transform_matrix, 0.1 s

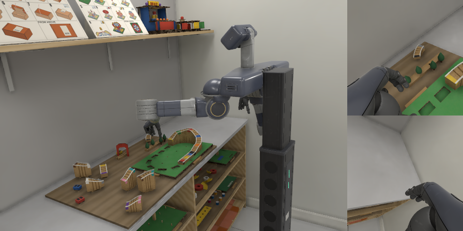R 299 -522 172, 0 0 -100, 83 -56 0, 96, tips 15 -12 123, 21 106 124, 4 106 125, -13 107 122, -28 104 102. L 570 101 151, -4 -25 -97, -99 15 0, 52, tips 15 -14 125, 23 -81 126, 6 -81 125, -10 -40 66, -21 -39 59. Base. Camera -535 1223 725, 62 -73 -28, -77 -63 -8
right matrix: 0.564 0.826 -0.004 0.299 0.826 -0.564 -0.003 -0.522 -0.005 -0.001 -1.000 0.172; gripper: 0.096; thumb: 0.015 -0.012 0.123; index: 0.021 0.106 0.124; middle: 0.004 0.106 0.125; ring: -0.013 0.107 0.122; little: -0.028 0.104 0.102
left matrix: -0.142 -0.989 -0.036 0.570 -0.957 0.146 -0.249 0.101 0.252 -0.001 -0.968 0.151; gripper: 0.052; thumb: 0.015 -0.014 0.125; index: 0.023 -0.081 0.126; middle: 0.006 -0.081 0.125; ring: -0.010 -0.040 0.066; little: -0.021 -0.039 0.059
base: 0.000 0.000 0.000

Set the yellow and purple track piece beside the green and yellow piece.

right matrix: 0.564 0.826 -0.004 0.299 0.826 -0.564 -0.004 -0.522 -0.005 -0.001 -1.000 0.172
left matrix: 0.001 -1.000 -0.001 0.581 -0.962 0.000 -0.272 0.148 0.272 0.002 -0.962 0.145; thumb: 0.015 -0.013 0.125; ring: -0.010 -0.040 0.065
